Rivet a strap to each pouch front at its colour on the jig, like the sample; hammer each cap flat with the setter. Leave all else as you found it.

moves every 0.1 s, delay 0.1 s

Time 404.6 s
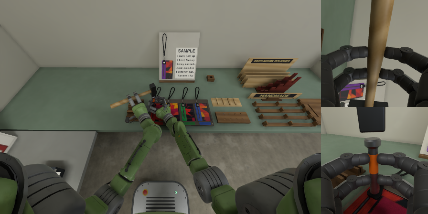C554 R489660380442498582582501558008t519487630i518511630m482511630r482488630e547630261 L462624366452500588478403488017t519518629i518485630m482485629r482514629e454640246 E500554

L500579497487500523500
L499524499497500506500i500529477r500471479
L500421500513500476500
L500481499502500494500r500475480
L500579497487500523500
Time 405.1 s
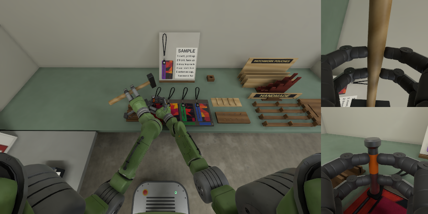C554 R489660380442498582582501558008t519487630i518511630m482511630r482488631e547630261 L462621366451500587477404487017t519517629i518485630m482486629r482516629e454640246 E500554

L499524498497500506500m500526479r500471479
L500422500513501476500
L500482499503500494500m500530478r500475481
L500579498487500523500
L500523499496500506500m500527479r500471479
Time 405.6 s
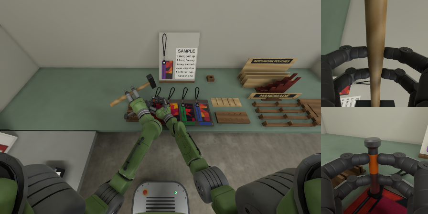C554 R489660380442498582582500558008t519487630i518511630m482511630r482488631e546630261 L462634366451501587487401494017t519518629i518485629m482485629r482515629e454640247 E500554

L500421500513500476500
L500482499503500494500m500530478r500475481
L500579497487500523500
L499523498496500506500r500471478
L500421500513500476500
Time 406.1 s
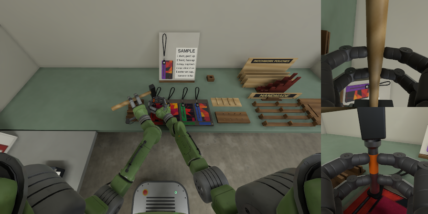C554 R489659380442498582582501558008t519487630i518511630m482511630r482488631e546630261 L462641366451501587495400498017t519517629i518484630m482487629r482517629e453641245 E500554

L500482499503500494500m500530477r500475481
L500579498487500523500
L499523499497500506500m500527479r500471479
L500421500513501476500
L500482499502501495500m500530478r500475481
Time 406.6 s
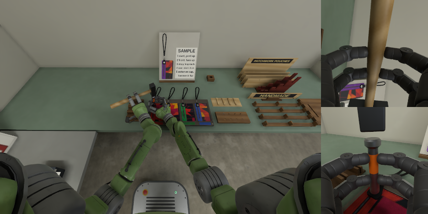C554 R489659380442498582582501558008t519487630i518511630m482511630r482488630e547630261 L462630366451500587485402491017t518517629i518485629m482485629r482514629e454641245 E500554

L500579497487500523500
L499524498497500505500r500471479
L500421500513500476500
L500482499502500495500m500530477r500475481
Rt499507495i501486491m501485490r501516492 L500580498487500523500
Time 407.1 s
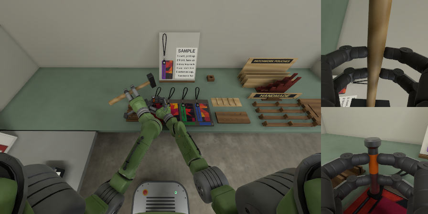C554 R489660380442498582582501558008t519487630i518511630m482511630r482488631e547630261 L462621366452499587477404487017t518517629i518485629m482486629r482516629e454640246 E500554

L499523499497500505500m500527479r500471479
L500421500513500476500
L500482498502500495500m500530477r500475480
L500582497486500524500
L499538499494500510500m500527479r500471479
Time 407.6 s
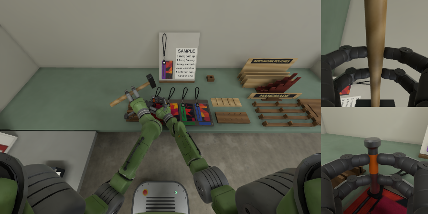C554 R489660380442498582582501558008t518487630i518510630m482511630r482488631e546630261 L462634366451501587488401495017t518517629i518485629m482485629r482515629e454640247 E500554

L500431500512501479500
L500406498515500471500
L500427497511500478500m499530477r499474480
L500464499506500489500
L499488500503500496500
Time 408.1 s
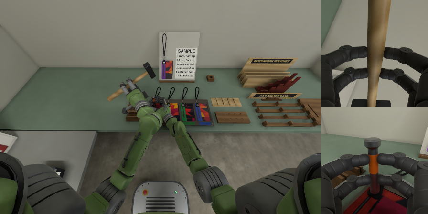C554 R489659380442498582582501558008t518487630i518511630m482511630r482488631e546630261 L462609366452501588464409481017t518517629i518485629m482485629r482515629e456639249 E500554

hold
hold
L500499499
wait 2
L500499500
hold
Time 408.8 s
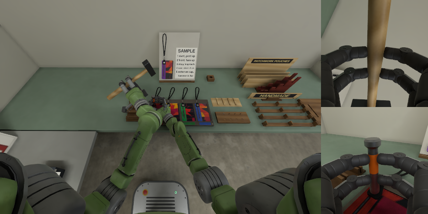C554 R489659380442498582582501558008t518487630i518511630m482511630r482488631e546630261 L462608366452500588463409480017t518517629i518485629m482485629r482515629e456638250 E500554

hold
L500499499501500498500
hold
L500504499500500500500
L501514499498500503500
L501555499491500515500
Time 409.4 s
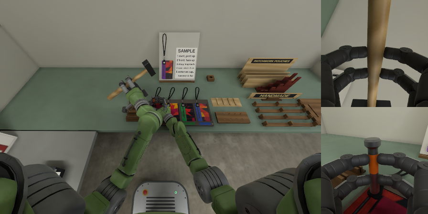C554 R489659380442498582582501558008t518487630i518511630m482511630r482488631e546630261 L462609366452500588463409480017t518517629i518485629m482485629r482515629e456639250 E500554

L501616500481500534500
L500582499487500524500
L499454499508500486500
L500437498510500481500i499530478m499528478r499472479
L501540498493500512500t500481487i499529478m499530477r499475481
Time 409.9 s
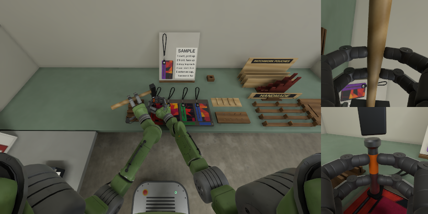C554 R489659380442498581582501558008t518487630i518510630m482511630r482488630e547630261 L462630366451500587484402491017t518517629i518485629m482484629r482513629e454641245 E500554

L500566499489500518500i499530478m499527478r499471478
L499454500508500485500i499529478m499528478r499472479
L499438499510500481500
L500541499493500513500i499530478m499531476r499475481
L500566499489500518500i499530478m499527478r499471479
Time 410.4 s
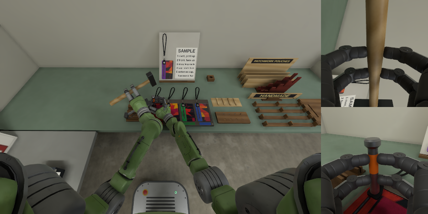C554 R489660380442498582582501558008t518487630i518511630m482511630r482488631e547630261 L462623366451500587477404487017t519517629i518484630m482487629r482516629e454640247 E500554

L499454500508500486500
L500438499510500482500
L500542498493500513500i499530478m499531476r499475480
L500567498489500518500i499530478m499528478r499472478
L499455500508500485500
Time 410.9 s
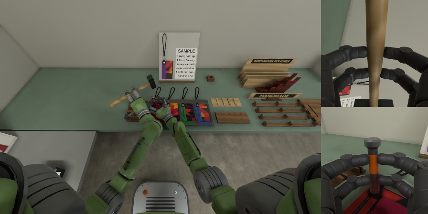C554 R489660380442498582582500558008t518487630i518511630m482511630r482488631e546630261 L462635367451501587489401494017t519517629i518484630m482486629r482515630e454641246 E500554

L500439500509501481500
L500542498493501513500i499530478m499531476r499475480
L500567498490500519500i499530478m499527478r499471479
L499456500508500486500
L500439500509500481500
